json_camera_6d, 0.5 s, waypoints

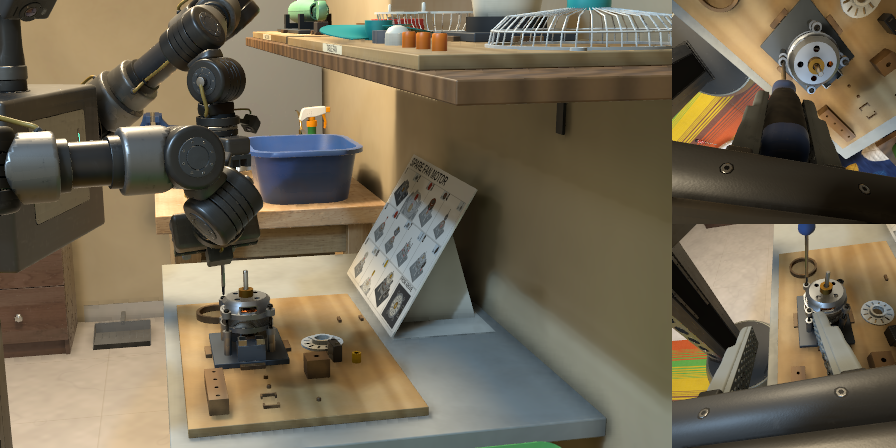R -182 34 1294, -22 27 94, 95 -15 27, 52. L -189 -26 1498, 1 98 21, 68 15 -72, 29. Base. Camera 558, -1 -97 -22
{"right": {"position": [-0.182, 0.034, 1.294], "rotation": [-0.208, -0.952, 0.224, 0.953, -0.145, 0.266], "gripper": 0.052}, "left": {"position": [-0.189, -0.026, 1.498], "rotation": [0.735, -0.148, 0.662, 0.678, 0.150, -0.719], "gripper": 0.029}, "base": [0.000, 0.000, 0.000]}

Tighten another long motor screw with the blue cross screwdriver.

{"right": {"position": [-0.182, 0.033, 1.294], "rotation": [-0.209, -0.952, 0.224, 0.953, -0.146, 0.266], "gripper": 0.052}, "left": {"position": [-0.190, -0.020, 1.499], "rotation": [0.220, -0.208, 0.953, 0.976, 0.035, -0.217], "gripper": 0.001}, "base": [0.000, 0.000, 0.000]}
